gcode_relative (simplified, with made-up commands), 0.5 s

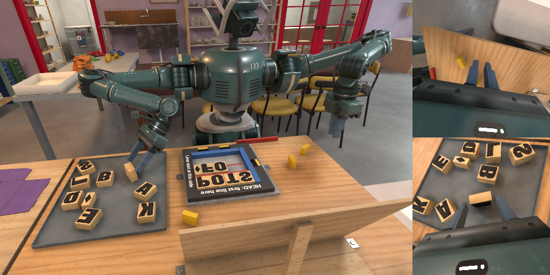R 359 -388 53, 34 -62 -71, -88 -48 0, 62. L 382 260 115, 0 1 -100, 100 2 0, 14. Base. Camera 978 -230 482, -86 10 -50, 13 99 -2

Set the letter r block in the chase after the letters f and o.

T1 G91 G1 X3.7 Y-7.3 Z-8.9
